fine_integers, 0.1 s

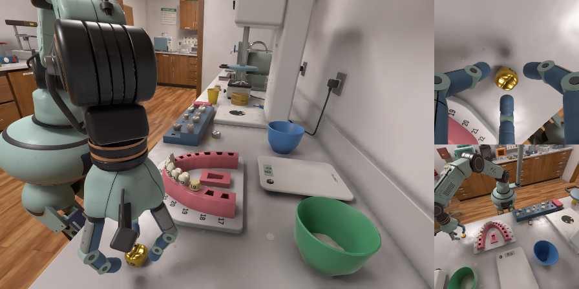R 430 -457 47, 0 -1 -100, -100 4 0, 43, tips 0 -29 147, 25 15 146, -26 15 146. Base. Camera 557 -659 326, -8 90 -43, 99 12 7
43004,-45749,4697,21688,-22662,116,4319,0,-2942,14683,2538,1514,14647,-2565,1517,14623,0,0,0

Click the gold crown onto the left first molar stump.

42899,-45558,4650,21727,-22621,128,4304,0,-2939,14687,2524,1514,14652,-2552,1515,14629,2,-1,0
